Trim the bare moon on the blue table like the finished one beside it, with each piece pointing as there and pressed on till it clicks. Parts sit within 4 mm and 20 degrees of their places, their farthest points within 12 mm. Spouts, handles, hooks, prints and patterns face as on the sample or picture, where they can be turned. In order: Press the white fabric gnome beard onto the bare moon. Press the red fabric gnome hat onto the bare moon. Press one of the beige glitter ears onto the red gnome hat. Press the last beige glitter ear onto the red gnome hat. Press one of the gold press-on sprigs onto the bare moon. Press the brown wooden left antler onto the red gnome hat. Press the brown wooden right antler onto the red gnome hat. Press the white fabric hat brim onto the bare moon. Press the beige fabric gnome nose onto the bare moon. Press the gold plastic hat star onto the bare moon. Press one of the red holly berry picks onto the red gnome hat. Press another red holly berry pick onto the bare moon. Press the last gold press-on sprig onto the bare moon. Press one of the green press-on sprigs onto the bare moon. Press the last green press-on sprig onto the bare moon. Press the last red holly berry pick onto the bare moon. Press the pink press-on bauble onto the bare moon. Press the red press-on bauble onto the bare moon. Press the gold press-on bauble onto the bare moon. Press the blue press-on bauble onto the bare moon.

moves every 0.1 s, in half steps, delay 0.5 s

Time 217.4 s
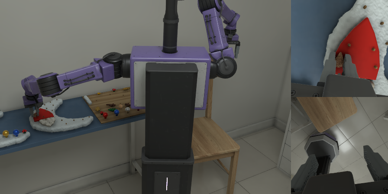C526 R622648679500600500600500498094e578562615 L354718633488596524589500545019e406636556

L500464500e506502489
L500466500e506500489
L500478500
hold
hold
hold
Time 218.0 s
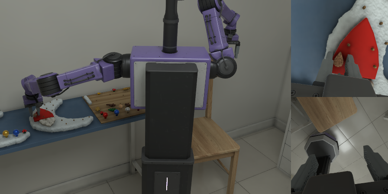C526 R622648679500600500600500498094e578562615 L354716633488596524589500545027e406636555

L501502492474500488473
L504502486451500476500
L506500489451500476500
L505502497
L502512498
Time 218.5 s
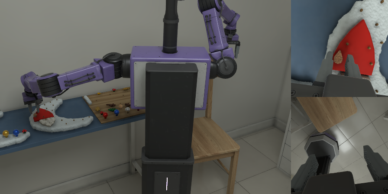C526 R622648679500600500600500498094e578562615 L354713633488596524589500545027e407636554

L500522498496500497500
L501530496
L500532500
L500528502
L500528502
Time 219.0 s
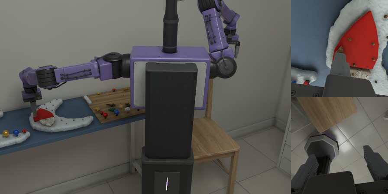C526 R622649679500600500600500498094e578562615 L354714632499600501589500545000e401632567

L500528502500500500500
hold
hold
hold
hold
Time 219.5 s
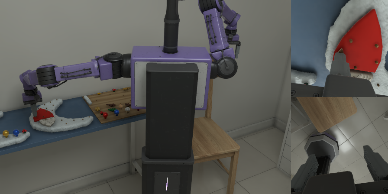C526 R623649679500600500600500498094e578562615 L354717631499600500589500546000e401632569

L500514502
L500504502
L500500502
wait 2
L500496500
L502476500
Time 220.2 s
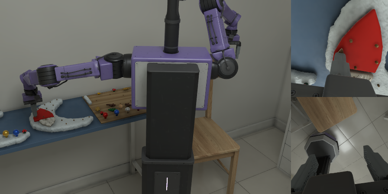C526 R622649679500600500600500498094e578563615 L354717631499600500589501546000e401632569

L508452503500498500500
L546446527500496500500
L588454556500494500500
L627472580500492500500e497492508
L643486593500490500530e492494525
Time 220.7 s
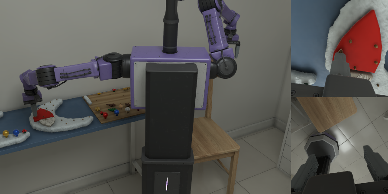C526 R622648679500600500600500498094e578562614 L354717632500600500589500545000e401632568

L649496596500488498500e490498541
L651500596500486498500
L649502596500484498500
L651504594500484498500
L649506594500482498500
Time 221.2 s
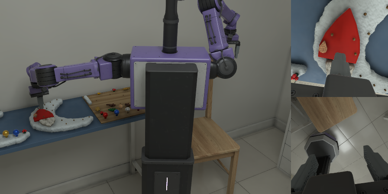C526 R622648679500600500600500498094e578563614 L369708640499600500587501549000e401630567

L651506594500482498500
L649508594500482498500
L649508594500482500500
L647510594500482500500
L649510594500482498500
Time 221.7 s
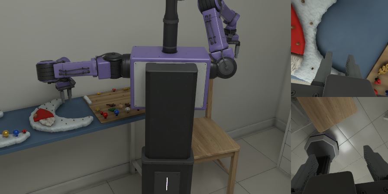C526 R622648679500600500600500498094e578562614 L400708660500600500582500558030e399629582

L649510596500482498500e552504638
L649512594502484498500
L649514594502484498500
L647514594502484498500
L647514596502486498500e605512621
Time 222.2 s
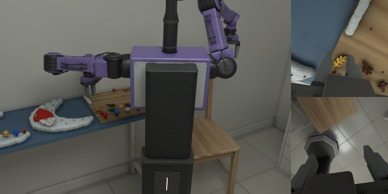C526 R622648679500600500600500498094e578562614 L431710680500600499573501568030e402628609

L647516596502488500500e620518614
L645520595502490500500e630526601
L640522590502490498500e634530586
L616526575
L586524556
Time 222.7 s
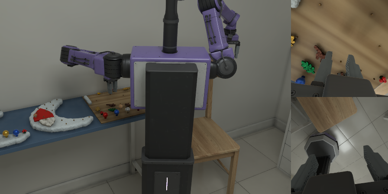C526 R622648679500600500600500498094e578562614 L462713699501600499565500576030e419629637

L549516534
hold
hold
hold
L498500502500500500500
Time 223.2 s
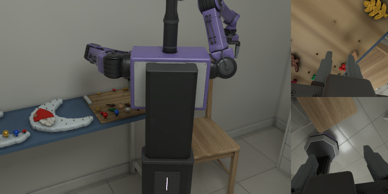C526 R622649679500600500600500498094e578563614 L490718717501600499560500580030e445635654

hold
hold
hold
L500514498500498502500
L500528498500496502500
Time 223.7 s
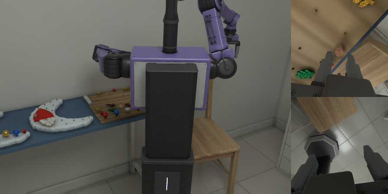C526 R622648679500600500600500498094e578563614 L495719720501600500559499580030e448636655

L500542498
L500544498
L500538500
L500526500
L500514500
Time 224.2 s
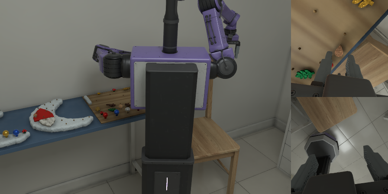C526 R622648679500600500600500498094e578563614 L495720720501600500559500581030e449637655

hold
hold
L500500500
L500500500500500500470
hold
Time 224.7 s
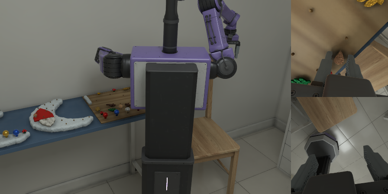C526 R622648679500600500600500498094e578563614 L495728720500600500558500581030e452640655

hold
hold
hold
hold
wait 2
L500474500e490492498
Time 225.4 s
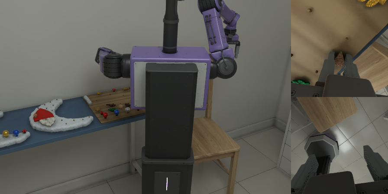C526 R622648679500600500600500498094e578563614 L495728720500600500558500581018e452640655

L493452495e474478496
L458438473500504500500e430462481
L415444446500506500500e389456459
L380454423500510500500e366460439
L364466412498512500500e359466415
L359476407498516500500e371478405
L357480405498518502500e381480395
L357482405498518502500e391486380
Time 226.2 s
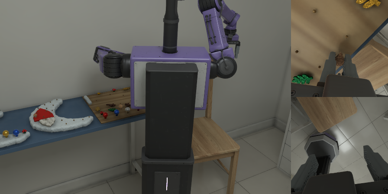C526 R622649679500600500600500498094e578563615 L492721718500600500559500581018e443635653

L357486405498520502500e403490372
L355488405498520500500
L355490405498520500500
L355490405498520500500
L357490405498520502500
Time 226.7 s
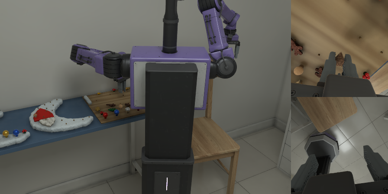C526 R622648679500600500600500498094e578563614 L464714700500600501567499574018e416630633

L355494403498522502500
L355494403500522502500
L355496405500520500500
L355496405500518500500
L355498405498516500500
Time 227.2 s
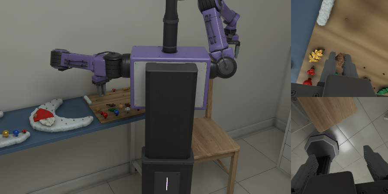C526 R622648679500600500600500498094e578562615 L434712681500600501577499564018e401629606

L357500405498514502500
L359502407498512502500
L366506412500510502500
L388510426
L417516445500504500500
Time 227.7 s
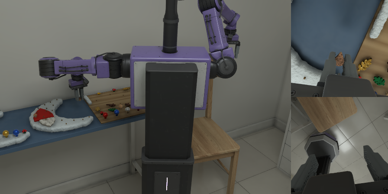C526 R622648679500600500600500498094e578562615 L404710662500600501585499552018e399630579

L452512468
hold
hold
L500500500
hold
